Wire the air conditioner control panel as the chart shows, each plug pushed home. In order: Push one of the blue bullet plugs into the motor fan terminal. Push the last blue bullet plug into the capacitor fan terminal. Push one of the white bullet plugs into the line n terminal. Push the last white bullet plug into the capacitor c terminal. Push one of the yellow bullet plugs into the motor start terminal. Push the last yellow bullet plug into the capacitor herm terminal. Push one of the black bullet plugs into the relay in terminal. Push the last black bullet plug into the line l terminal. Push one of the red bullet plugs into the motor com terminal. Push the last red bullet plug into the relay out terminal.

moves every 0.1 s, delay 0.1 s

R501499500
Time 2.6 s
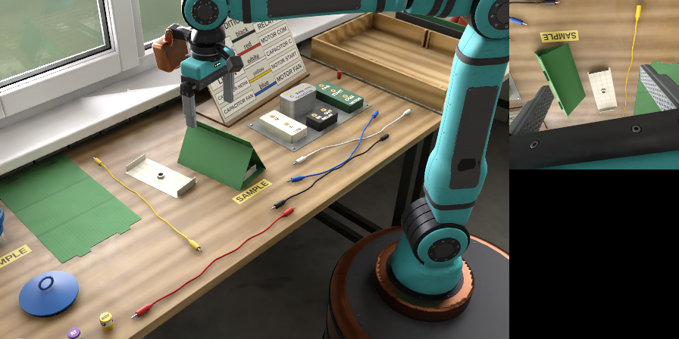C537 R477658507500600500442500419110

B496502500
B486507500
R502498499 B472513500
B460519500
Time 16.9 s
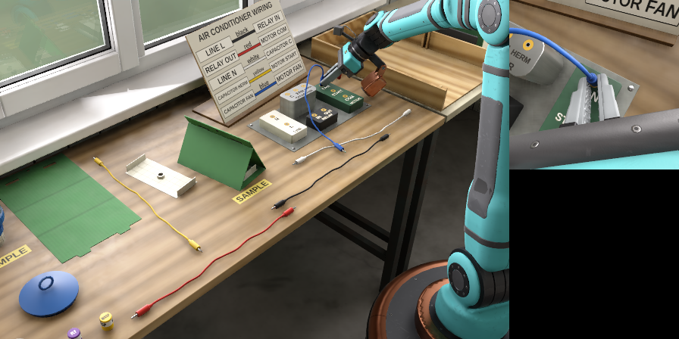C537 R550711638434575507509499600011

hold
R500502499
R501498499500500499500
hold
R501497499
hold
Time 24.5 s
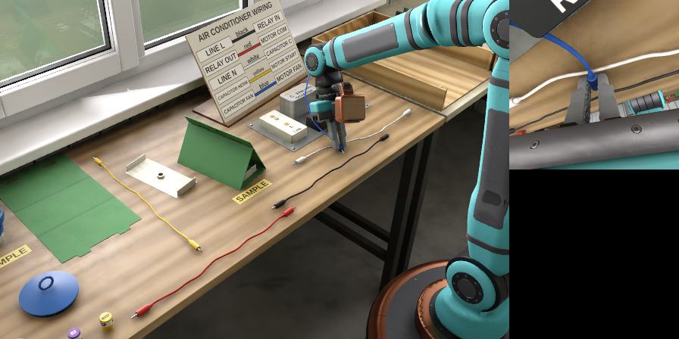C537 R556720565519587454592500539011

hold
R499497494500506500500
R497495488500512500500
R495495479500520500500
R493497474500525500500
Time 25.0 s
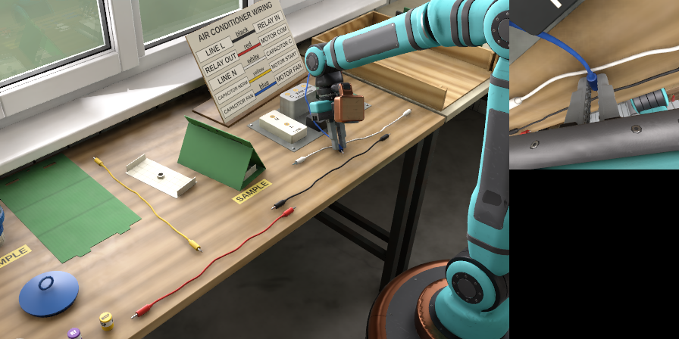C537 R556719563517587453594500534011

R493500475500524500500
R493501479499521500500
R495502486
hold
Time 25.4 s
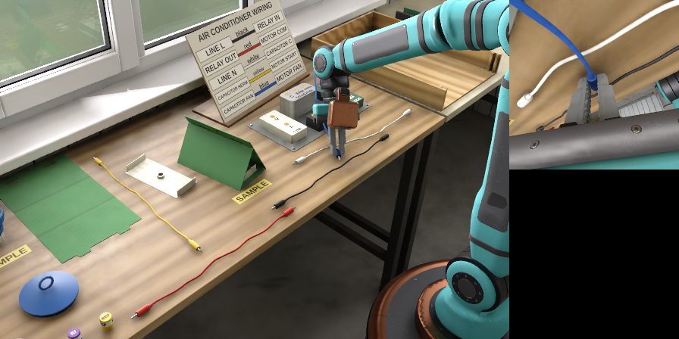C537 R553719555505587450600499508011

R500500497500503500500
hold
R501499499
hold
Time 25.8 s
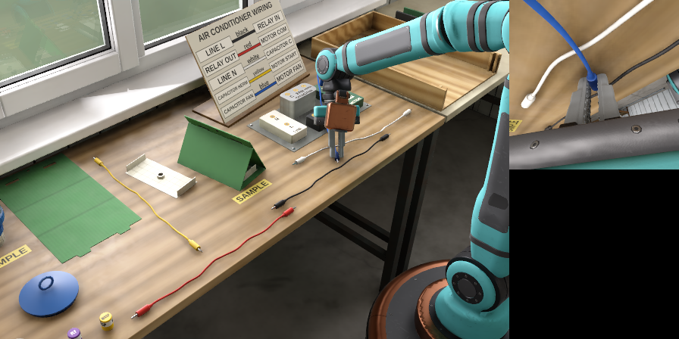C537 R553720554502586450600499503011

R500499499500500500520
hold
hold
hold
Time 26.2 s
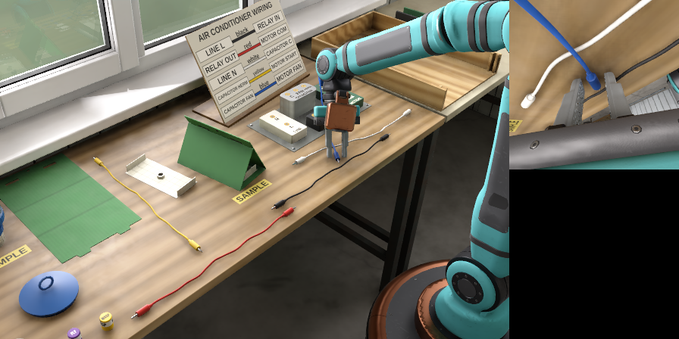C537 R553720554502586450600499503031

R501497500
R502487503502504501500
R504476508503508501500
R503469513505512501500
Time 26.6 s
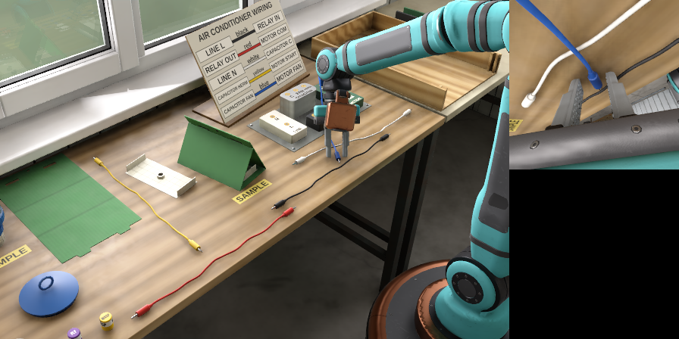C537 R553719555502587450600499503031

R502468515505513500500
R500477512504510500500
R500487507
R500494503
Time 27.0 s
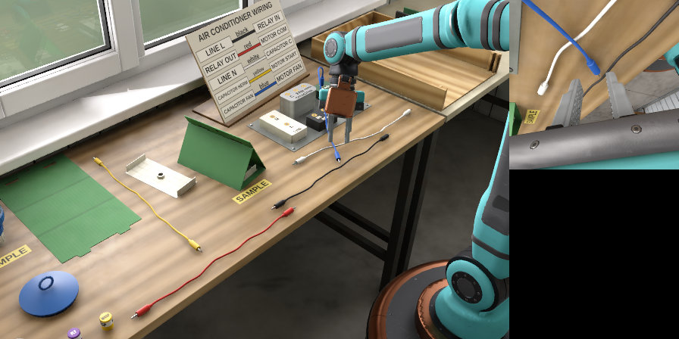C537 R553710559495589454599500490031

hold
hold
hold
R500502494491498501500
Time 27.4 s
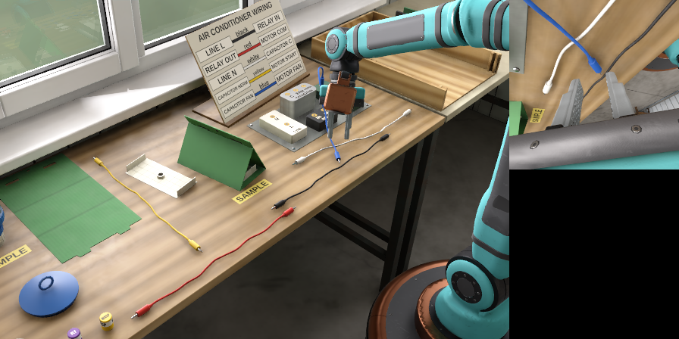C537 R553709560494589455599500488031

R500507490483497502500
R500513487475495502500
R500517486472495503500
R501519488475495502500
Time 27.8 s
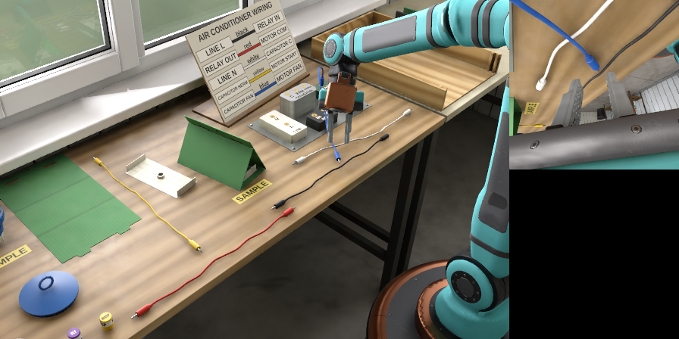C537 R553711557495580440600500491031

R501518492480496502500
R501516495487497501500
R501513497
R500508498
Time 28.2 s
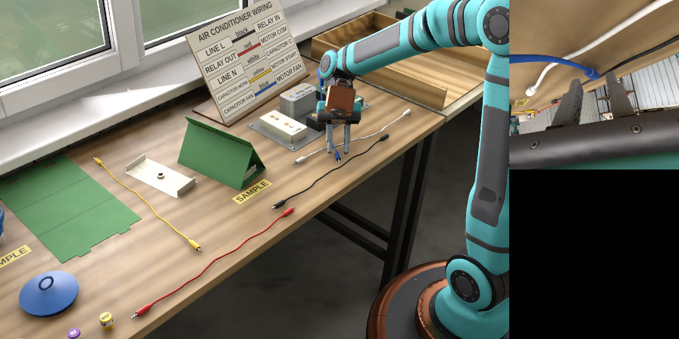C537 R553718555497565424600500496031

R500504498499500500469
hold
hold
hold
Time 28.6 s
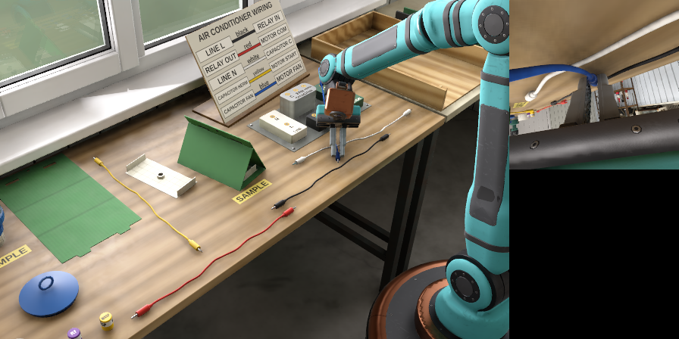C537 R553719554497564423600500496010

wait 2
R501491502503501500500
R502480505506502500500
R502464509510503499500
R502451512514503499500
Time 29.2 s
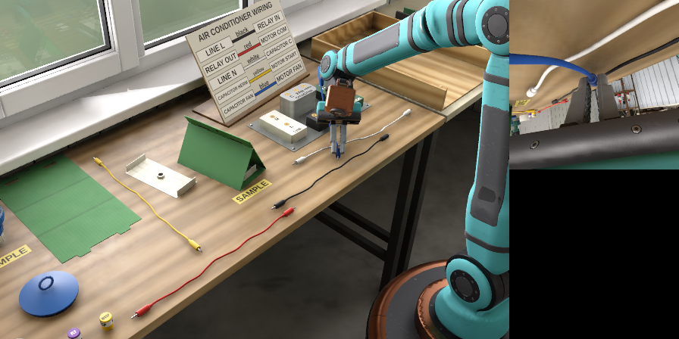C537 R554716556496567425600500495010

R500439515518503498500
R498431517522504498500
R495426519524504498500
R493424521526504498500
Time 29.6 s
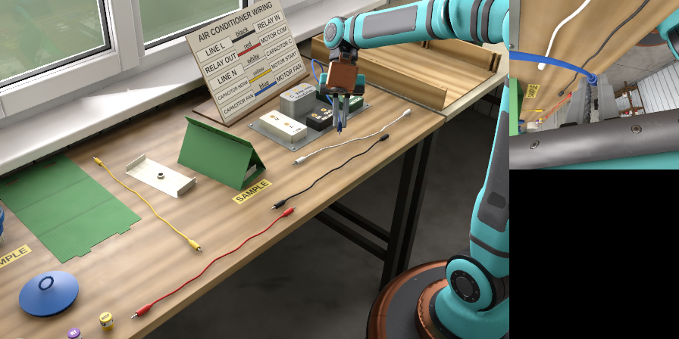C537 R553697561495580440600500491010

R490424523527503497500
R488425525528503497500
R484428528530502497500
R481433533532502496500
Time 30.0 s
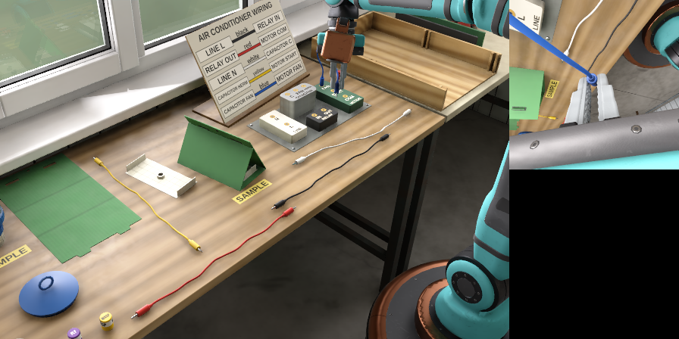C537 R550674568496594466599500487010

R475443539535501496500
R470457545537500495500
R466481549538499495500
R464505550538498495500
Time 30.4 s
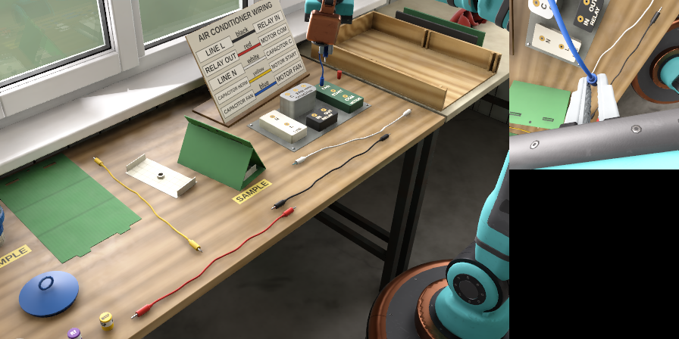C537 R541656583502600508599499486010

R466531547536498496500
R469548543533497497500
R474561538529497497500
R479567534525497498500
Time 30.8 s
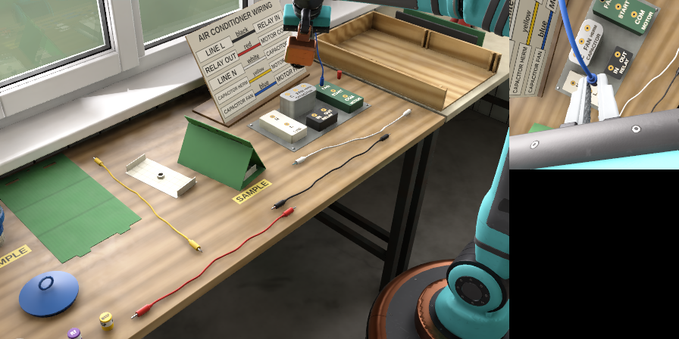C537 R532666596505591540599500487010

R484566529520498498500
R489560524516498499500
R494551519512498499500
R498540514509499499500
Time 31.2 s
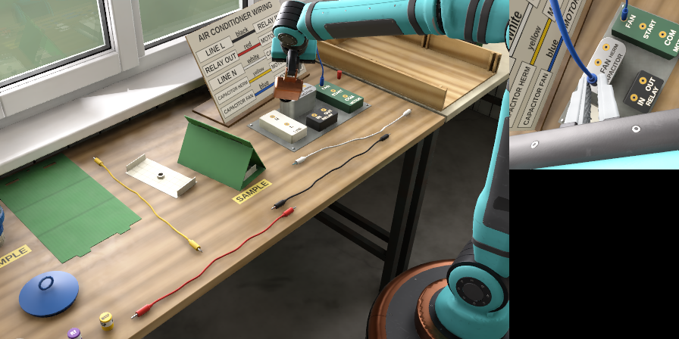C537 R526686606506580560599500489010

R500525508
R500513504
hold
hold
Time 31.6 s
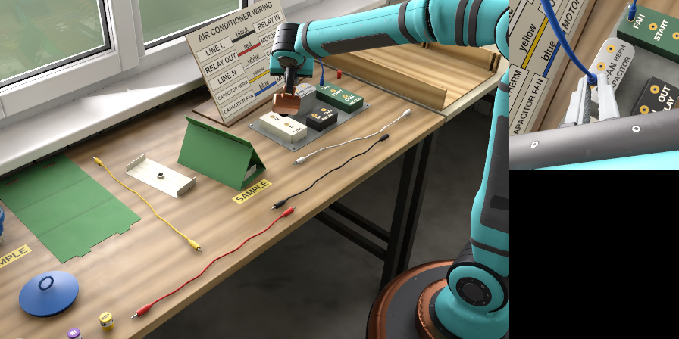C537 R525694609507576564599500490011

hold
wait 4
R502499499
hold
hold
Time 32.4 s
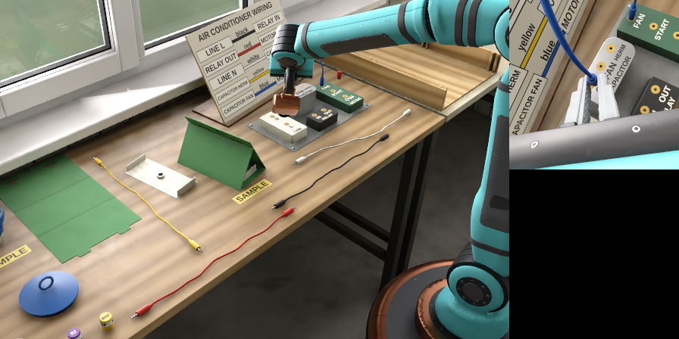C537 R526694609507576564599500490011

hold
hold
R504501508
R507503515499500500500
R509506520498500500500
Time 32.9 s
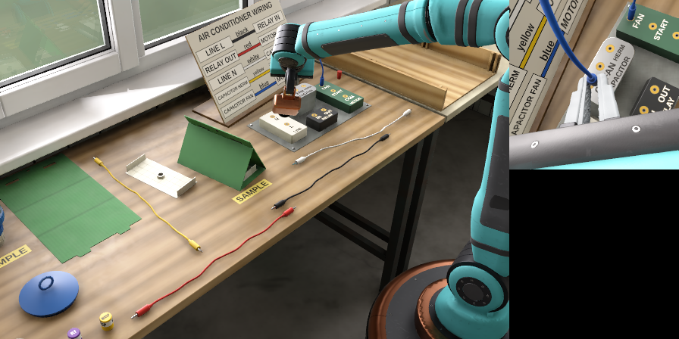C537 R526694610507576564599500490011

R509507520
R507507514
R505505508
hold
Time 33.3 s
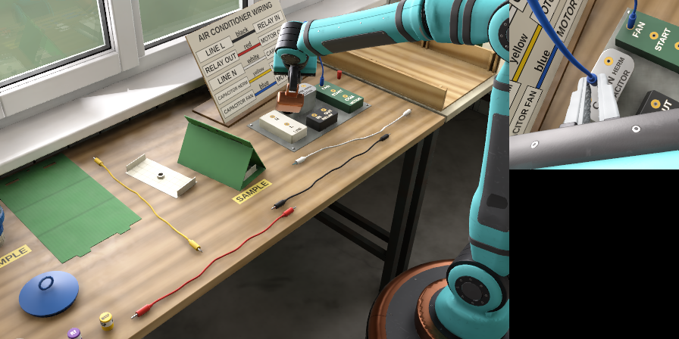C537 R529697616507577563599500490011

R501500501
hold
hold
hold
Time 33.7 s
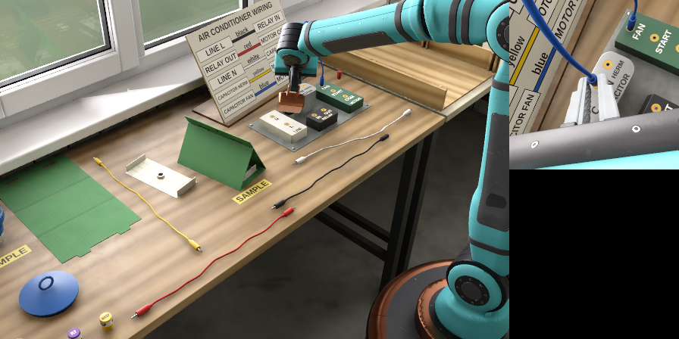C537 R529698616507577563599500490011

R501499499
R501501499
R501504498
R501505499
R500506499
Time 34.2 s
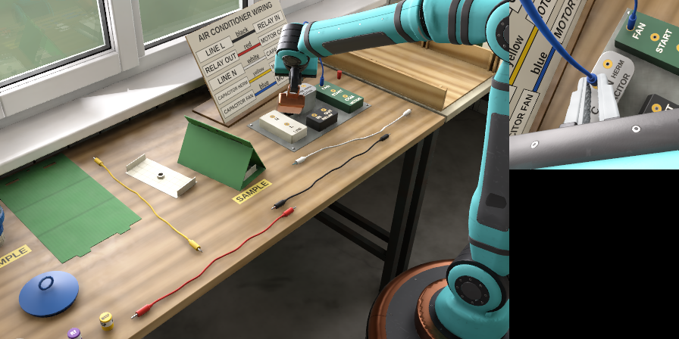C537 R529699616507577563599500490011

R500506499
R500506499
R501506499
R501507499
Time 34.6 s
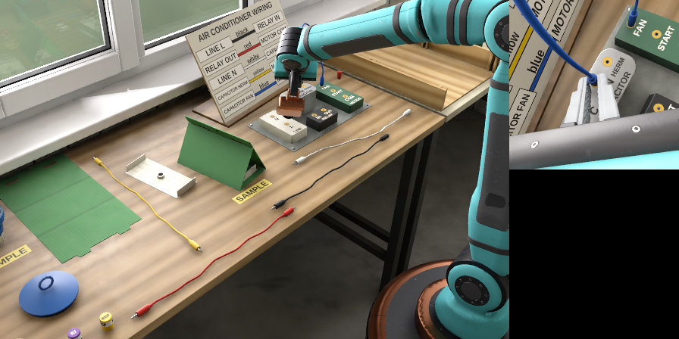C537 R529701616507577563599500490011

R500508499
R500508499499500500500
R500509499
R501509499
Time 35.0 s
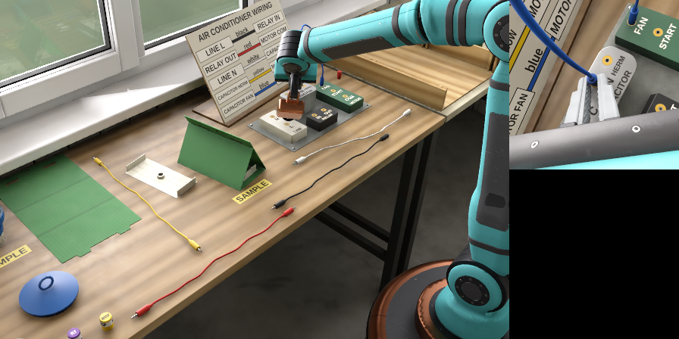C537 R529702616507577564599500490011

R501508499
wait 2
R501502499499500500500
R501498499
hold
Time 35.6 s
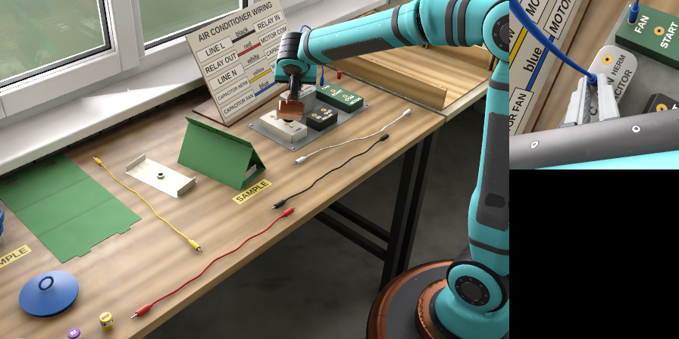C537 R529703616506577564600500490011

R501497499
R501497499500500501500
hold
hold
